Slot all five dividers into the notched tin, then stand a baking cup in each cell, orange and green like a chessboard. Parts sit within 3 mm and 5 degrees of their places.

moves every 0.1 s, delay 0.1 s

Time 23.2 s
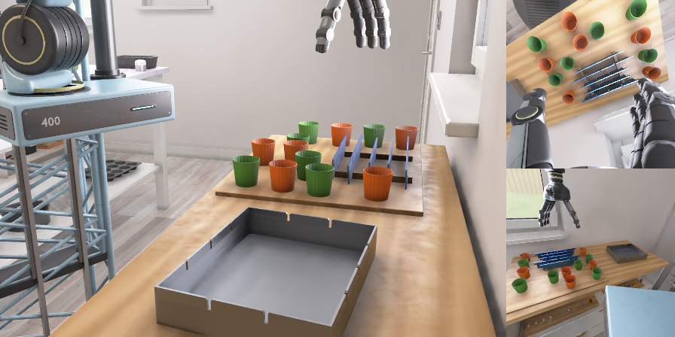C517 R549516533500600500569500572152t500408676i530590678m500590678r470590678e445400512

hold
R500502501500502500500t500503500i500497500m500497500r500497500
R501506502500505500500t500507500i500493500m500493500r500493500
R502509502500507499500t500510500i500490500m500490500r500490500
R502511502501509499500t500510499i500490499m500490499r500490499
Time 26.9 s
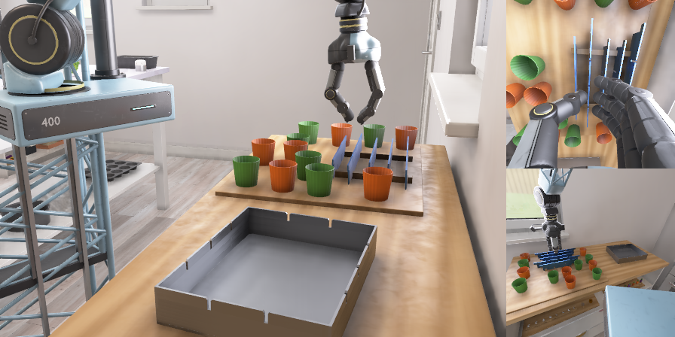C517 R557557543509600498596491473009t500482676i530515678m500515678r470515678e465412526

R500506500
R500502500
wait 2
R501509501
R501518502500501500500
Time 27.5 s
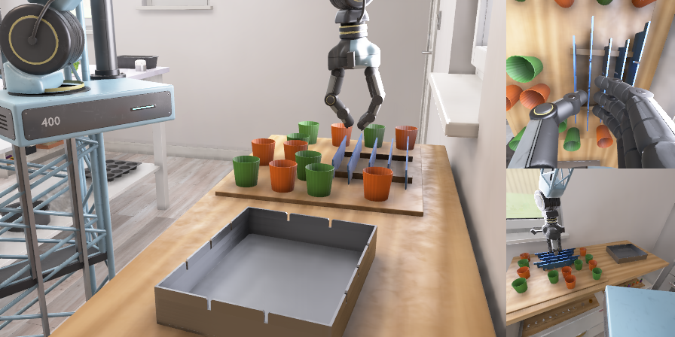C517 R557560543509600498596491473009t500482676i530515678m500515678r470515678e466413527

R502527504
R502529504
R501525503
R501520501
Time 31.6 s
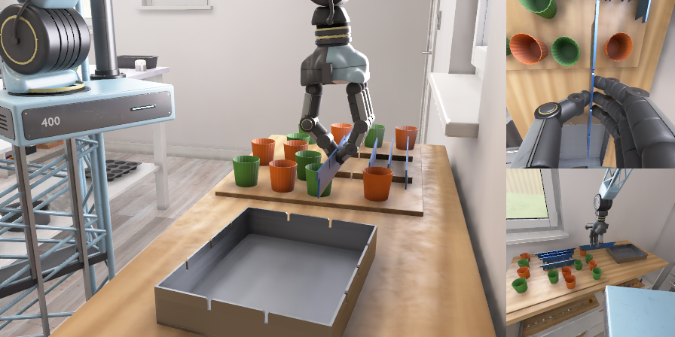C517 R536559470509600497594491467000t500490675i530510677m500510677r470510678e453407496

R482501447
R482501446
R483501446499501500500
R483501446
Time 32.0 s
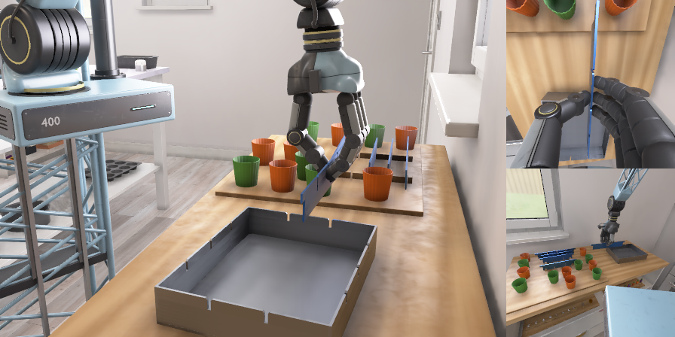C517 R529560448509600497593491465000t500490675i530510677m500510677r470510678e450408486

R483501447499502500500
R483501447
R484501447
R484501449500501500500
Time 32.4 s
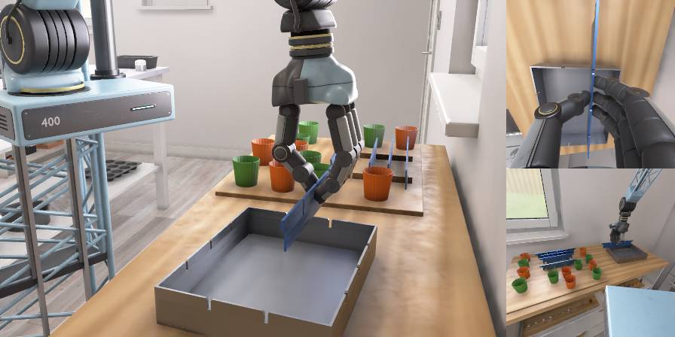C517 R523560427508600496593491464000t500490675i530510677m500510677r470510678e448410476

R486501458
R490501470
R495500485
hold
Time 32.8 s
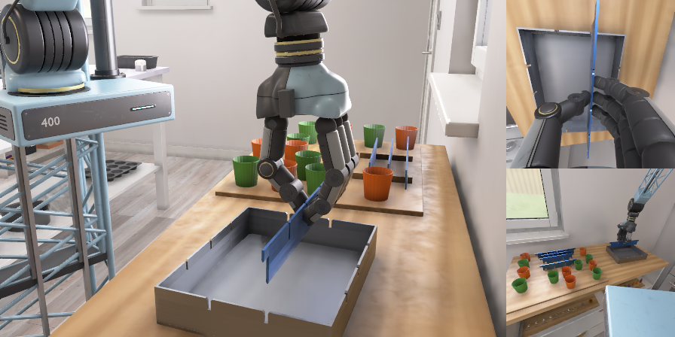C517 R518561411509600497592491463000t500490675i530510677m500510677r470510678e446413467

hold
hold
hold
R501505500501500499500
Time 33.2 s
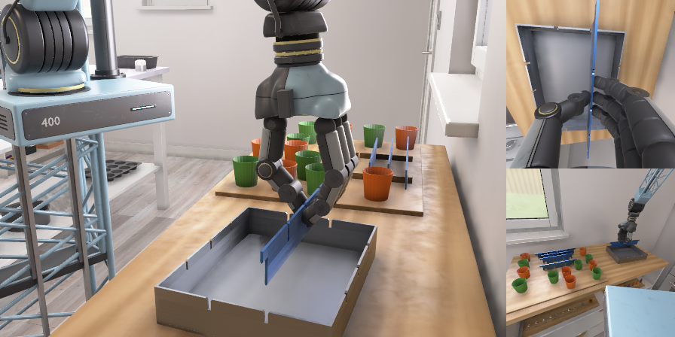C517 R518561411509600496592491463000t500490675i530510677m500510677r470510678e446413467

R502511500502500498500
R500516498503500498500
R498515496504500498500
R498512496504500498500
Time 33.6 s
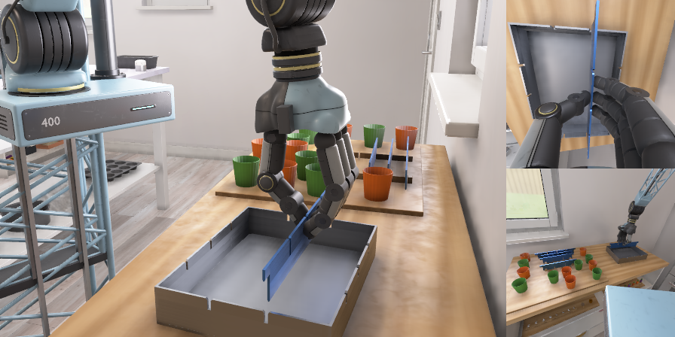C517 R518565410510599499592490463000t500490675i530510677m500510677r470510678e446415464

R499510497503499499500
R499507497
R498505497
R498504498499500500500
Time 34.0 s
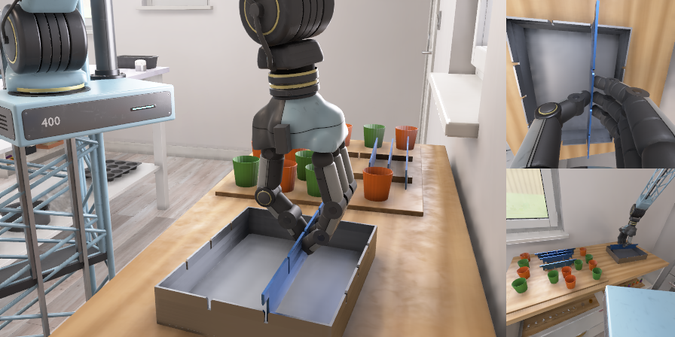C517 R518569409512599503592490463000t500490675i530510677m500510677r470510678e446418458

R500505500497501501500
R501506502496501501500
R501507502495500502500
R500508502
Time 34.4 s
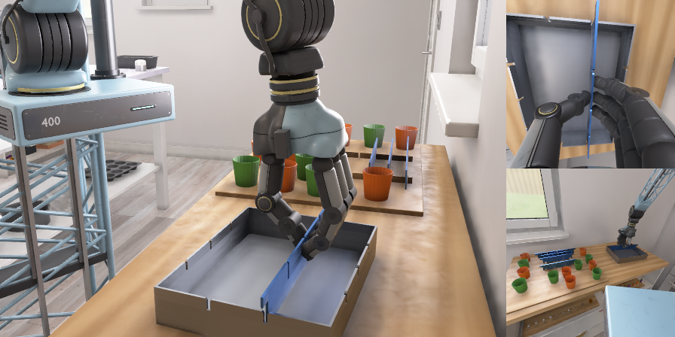C517 R518571409511599500592490463000t500490675i530510677m500510677r470510678e448419460

R501509502498500501500
R500511501
R500511500
R500509500
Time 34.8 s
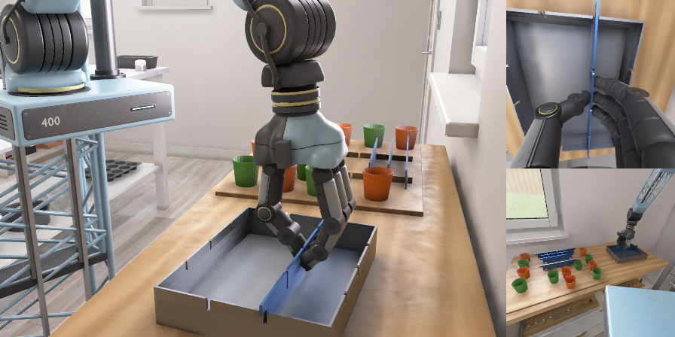C517 R518576409509600497592490463000t500490675i530510677m500510677r470510678e451420461

R500507500
R500504501
hold
hold
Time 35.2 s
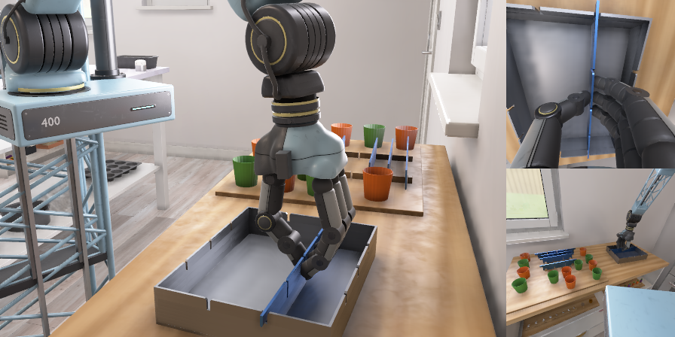C517 R518578409509600497592490463000t500490675i530510677m500510677r470510678e453422459

hold
Rt500519490i500489495m500489495r500488494
Rt500507497i500496498m500496498r500496498
Rt500499500i500501500m500501500r500501500
hold
Rt500499500
Ri500501500m500501500r500501500
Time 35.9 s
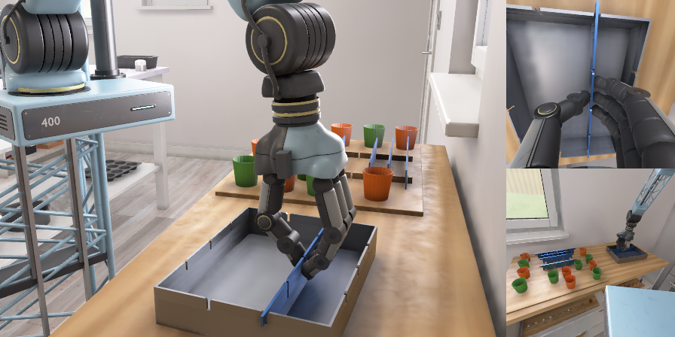C517 R518578410509600497592490463000t500488675i530511678m500512678r470512678e453422459

Rt500498500i500502500m500503500r500503500
Rt500498499i500503499
Ri500502499
Rt500498500i500501500
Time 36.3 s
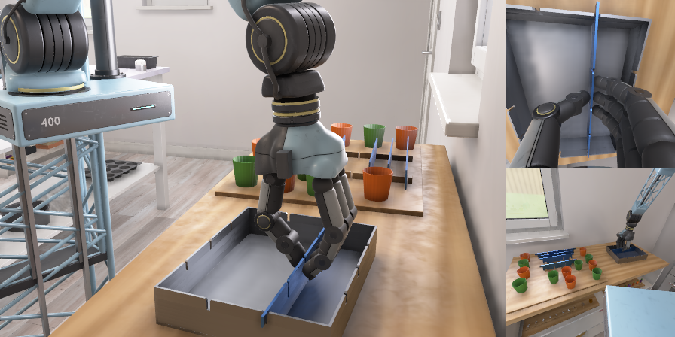C517 R518578410509600497592490463003t500487675i530513678m500513678r470513678e453421459

R500498500t500498501
R500488500t500498501
R500475501t500498501i500500501
R504463509
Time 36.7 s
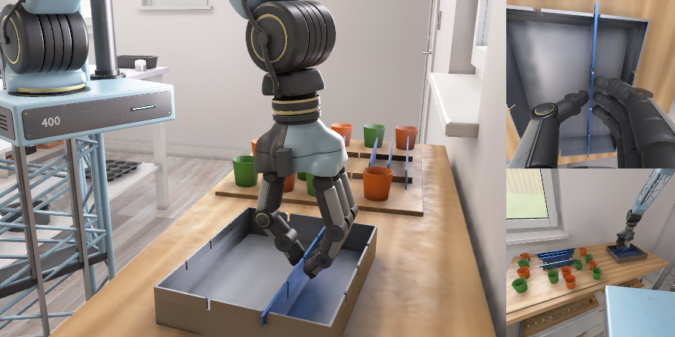C517 R518577410509600497592490463007t500485675i530514678m500515678r470515678e452421460

R511459519500499500500
R520469534
R525484545
R528496551500499501500
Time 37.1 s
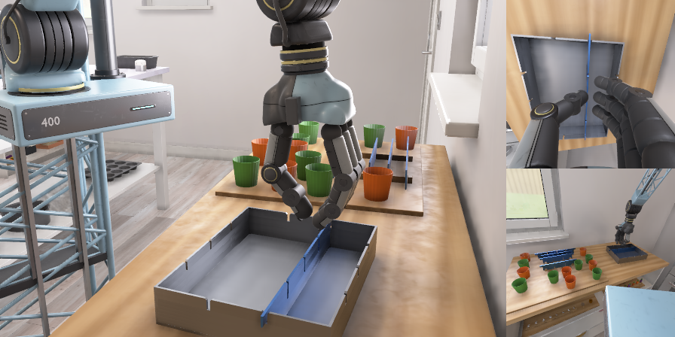C517 R522562417510599496593490464008t500484676i530515678m500515678r470515678e448413469

R529500552
R529501552500498500500
R529502552
R529502552
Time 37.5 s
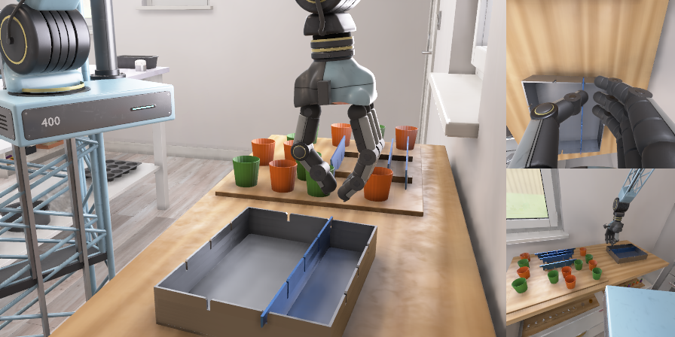C517 R533561438509600496593490465008t500484676i530515678m500515678r470515678e453412480

R529502552501499500500
R529502552
R529501551500499500500
R529501552500499500500
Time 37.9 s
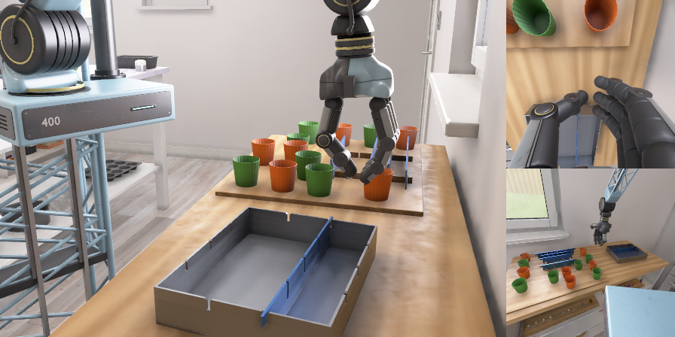C517 R544562459509600497594491466008t500484676i530515678m500515678r470515678e460413489

R529502552500498500500
R529502551
R529502551
R529501552500499499500
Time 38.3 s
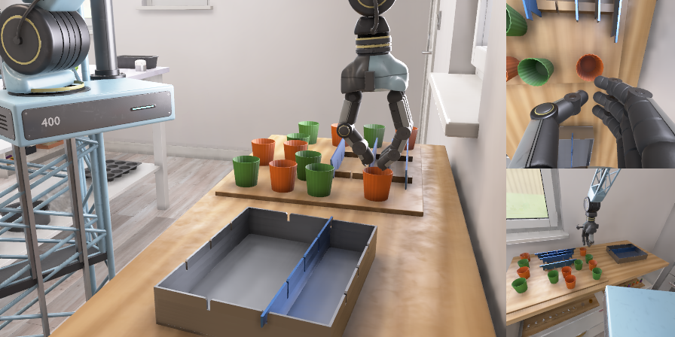C517 R556563480508600497594491468008t500484676i530515678m500515678r470515678e467415499

R528502552
R529501552501498500500
R529501552
R529502551
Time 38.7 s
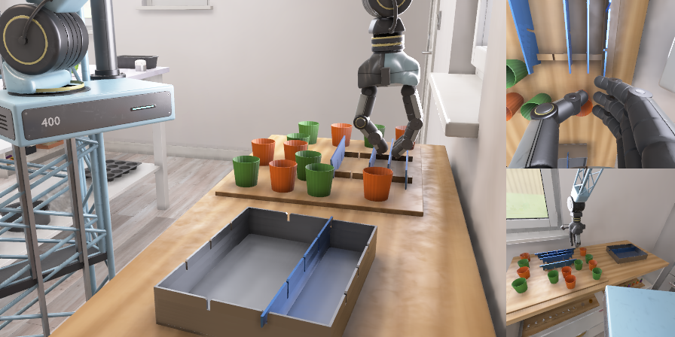C517 R567564502509600497595491470008t500484676i530515678m500515678r470515678e474419508

R528502552500499499500
R528501551
R527501549500499499500
R522501540500499500500
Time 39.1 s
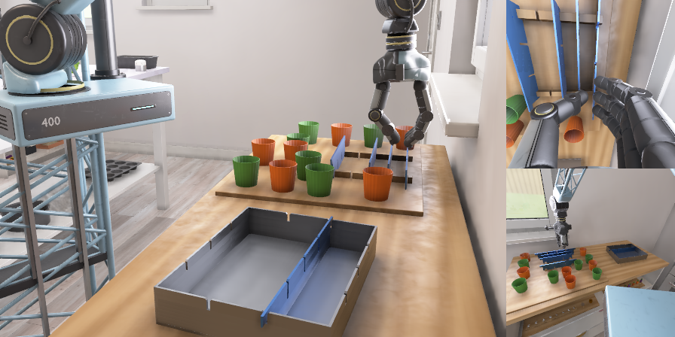C517 R579564523509600497595491471008t500484676i530515678m500515678r470515678e481425519

R516501530
R509500515
hold
hold
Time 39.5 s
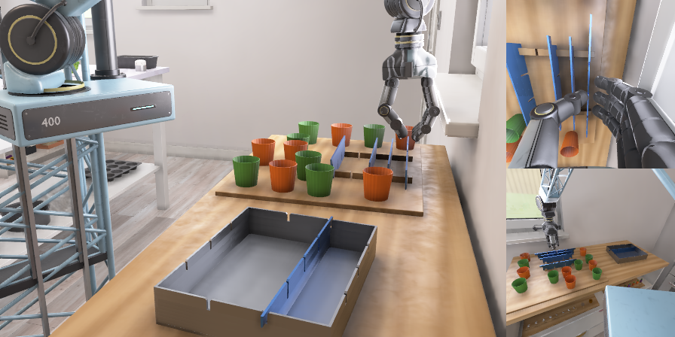C517 R586565536508600497596491472008t500484676i530515678m500515678r470515678e485430525

hold
hold
R499509500
R498519501
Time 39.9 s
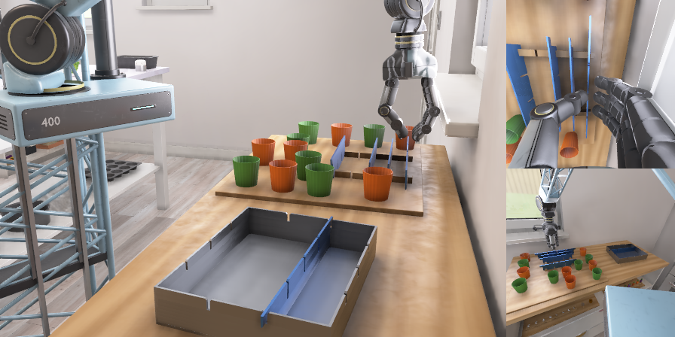C517 R586565536509600497596491472008t500484676i530515678m500515678r470515678e485430525

R498524501
R500521500
R499518499
R499516500
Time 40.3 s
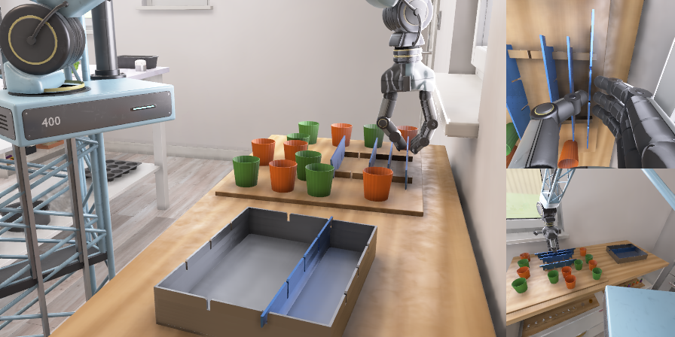C517 R585572536509600497596491472008t500484676i530515678m500515678r470515678e488433526

R500509500
R500503500t500499500
hold
Rt500500501i500497500m500498500r500498500
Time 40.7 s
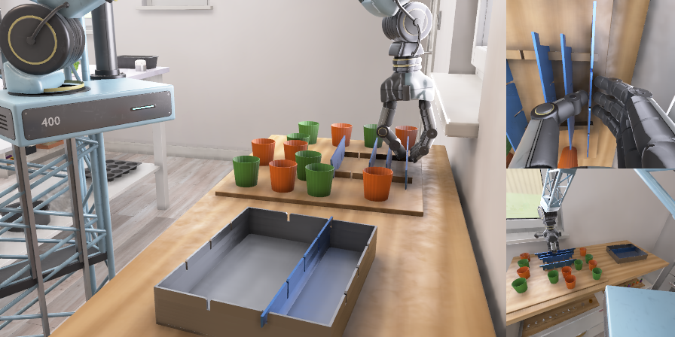C517 R586577536509600497596491472007t500485675i530515678m500515678r470515678e490435526

Rt500503501i500494500m500495500r500495500
Rr500495500
Rt500504500i500494499m500495500r500495500
Rt500501500i500498499m500499500r500499500
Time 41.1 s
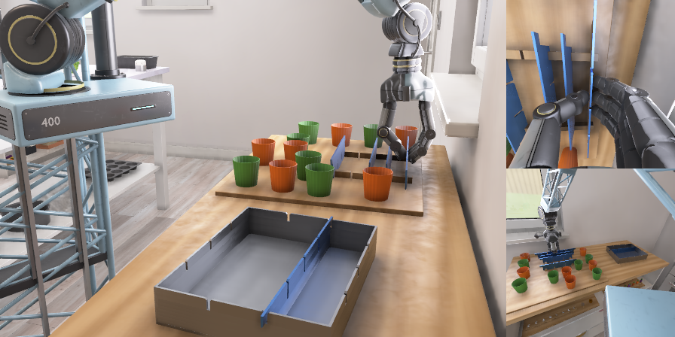C517 R585577536508600497596491472001t500487676i530510679m500511678r470511678e490435526

Rt500511495i500494497m500495498r500495497
Rt500521489i500488495m500490495r500489495
Rt500529484i500484493m500485493r500485493
Rt500527484
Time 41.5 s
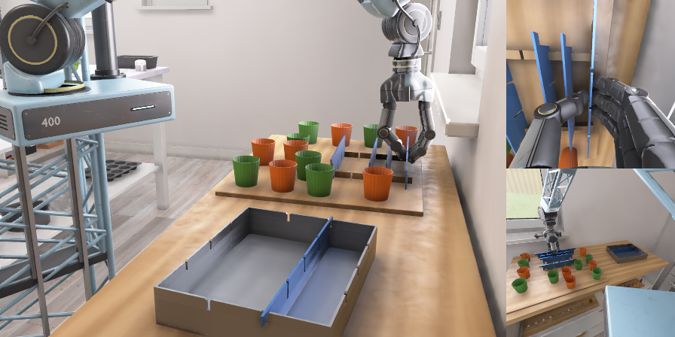C517 R585577536509600497596491472000t500489675i530509678m500509678r470510678e490435526

Ri500484492r500485493
hold
Rt500526485
R499499500
hold
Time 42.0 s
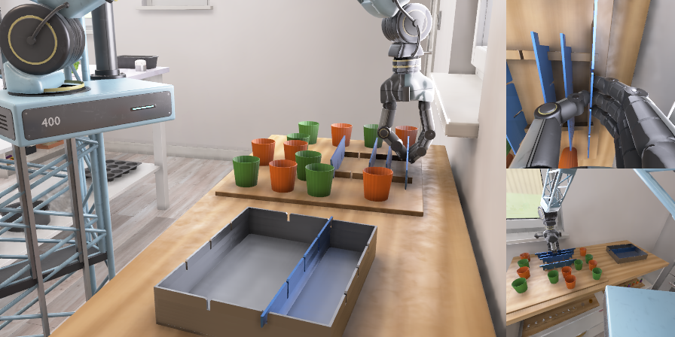C517 R585577536509600497595491472000t500489675i530509678m500509678r470510678e490435526

R499499500
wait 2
R499490500
R499480500
R499468500
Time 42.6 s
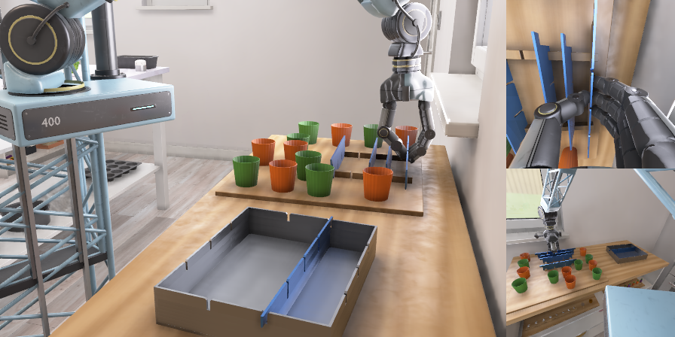C517 R585577536509600497595491472000t500489675i530509678m500509678r470510678e490435526

R497462498
R488462492
R476467485
R463478477
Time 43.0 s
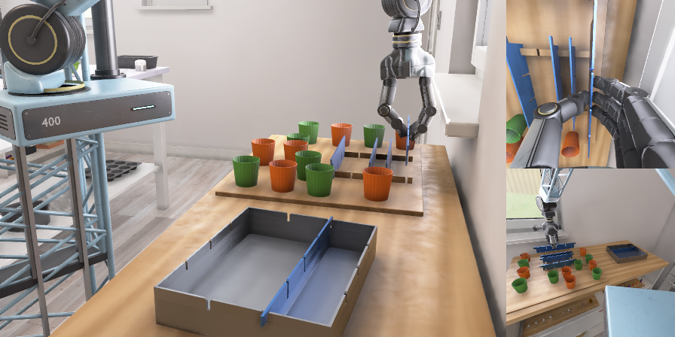C517 R584563535509600497596491472000t500489675i530509678m500509678r470510678e483427524

R456489472
R453498469500501500500
R453500469
R454501469500501501500
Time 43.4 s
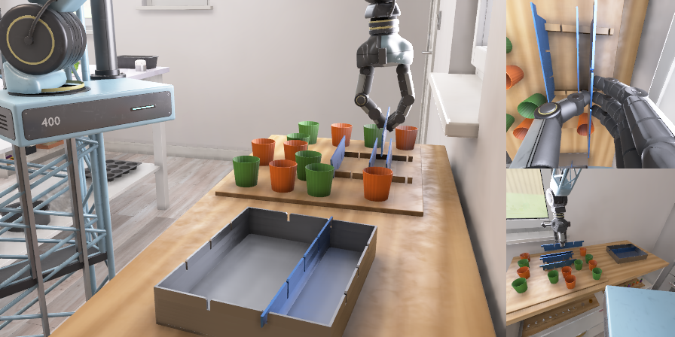C517 R567557524510600497595490471000t500489675i530509678m500509678r470510678e470416519

R455501469500501501500
R457501468
R458500468500501501500
R460500467500502501500
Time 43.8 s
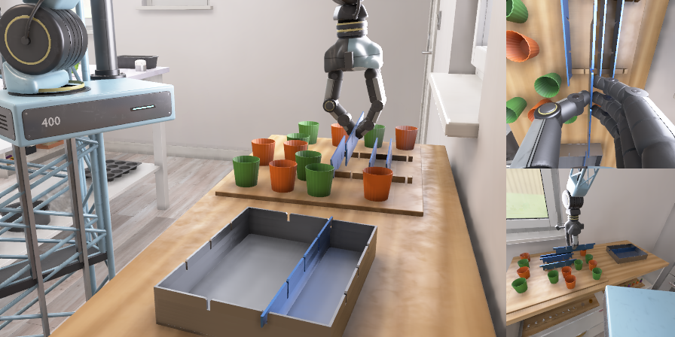C517 R549558512510599497595490470000t500489675i530509678m500509678r470510678e459408514

R462501466
R464501466
R466501465
R468501465500501500500
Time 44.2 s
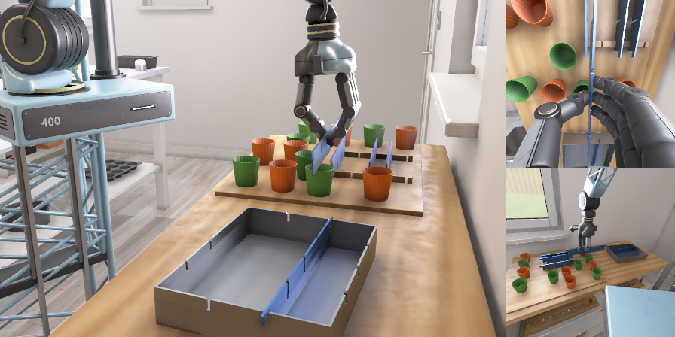C517 R536558499509600497594490469000t500489675i530509678m500509678r470510678e450403508

R470501464
R472501464500502501500
R475501463
R478501462
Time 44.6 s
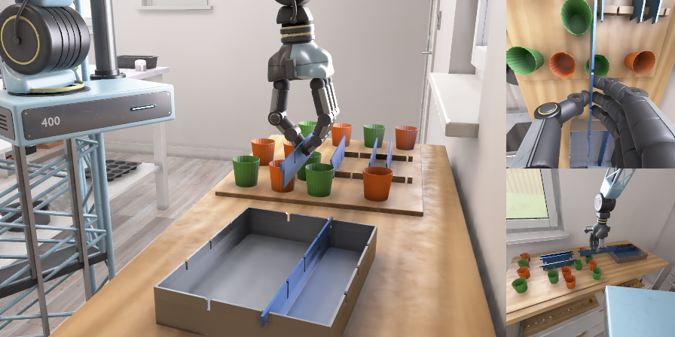C517 R522559483509600498594490467000t500489675i530509678m500509678r470510678e443401502

R479500461499501500500
R481500460
R483501460
R485501459500501501500i500484493m500485493r500484493
